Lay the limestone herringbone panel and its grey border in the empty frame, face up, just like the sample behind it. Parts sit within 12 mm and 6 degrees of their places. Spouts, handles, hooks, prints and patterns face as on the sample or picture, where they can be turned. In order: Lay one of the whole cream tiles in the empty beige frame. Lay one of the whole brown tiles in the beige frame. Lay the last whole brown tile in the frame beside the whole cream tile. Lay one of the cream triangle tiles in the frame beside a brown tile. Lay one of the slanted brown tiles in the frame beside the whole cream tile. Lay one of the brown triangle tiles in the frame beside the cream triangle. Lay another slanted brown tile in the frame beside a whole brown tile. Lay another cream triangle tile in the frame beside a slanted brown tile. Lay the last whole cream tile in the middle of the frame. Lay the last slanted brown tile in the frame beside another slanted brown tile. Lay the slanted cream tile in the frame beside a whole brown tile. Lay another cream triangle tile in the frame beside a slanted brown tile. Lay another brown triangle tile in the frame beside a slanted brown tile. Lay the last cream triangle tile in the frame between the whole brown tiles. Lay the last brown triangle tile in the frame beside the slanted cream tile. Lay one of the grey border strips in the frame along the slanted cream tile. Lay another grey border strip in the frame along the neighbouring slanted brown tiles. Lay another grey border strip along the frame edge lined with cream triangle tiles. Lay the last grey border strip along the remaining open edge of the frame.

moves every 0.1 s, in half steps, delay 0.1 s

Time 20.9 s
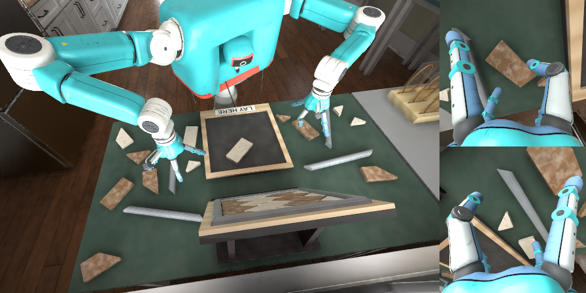C554 R453638336504600501476500597118t500434623i592500613m500565623r408500612e390550355 L577642385501600500412501452063t500539623i590500614m500462623r408500612e621583442

R373508451498544496500
R372514453499544498500
R380512456499542498500i504500497
R389508460499540498500
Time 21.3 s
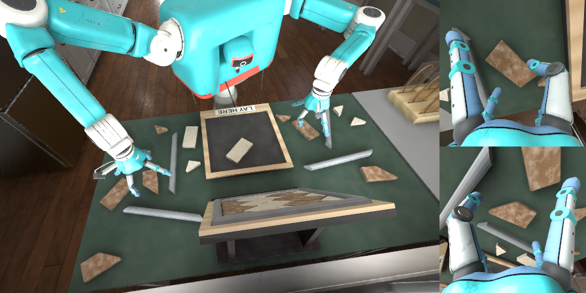C554 R426640325506600499510501600118t500434623i590500614m500565623r408500612e393534365 L578642385501600500412501452063t500539623i590500614m500462623r408500612e621583442

R411504467499532498500
R433502476499524498500i503500497
R460500487500514500500i503500497
R481498494500506500500i503500497
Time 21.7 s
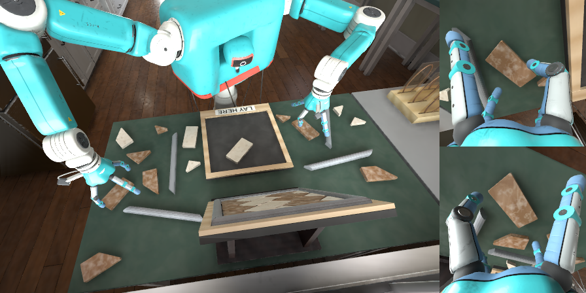C554 R406642317507600497534501594118t500434623i594500611m500565623r408500612e391534366 L577642385501600500412501452063t500539623i590500614m500462623r408500612e621583442

R493498499i502500498
hold
hold
Ri502500498
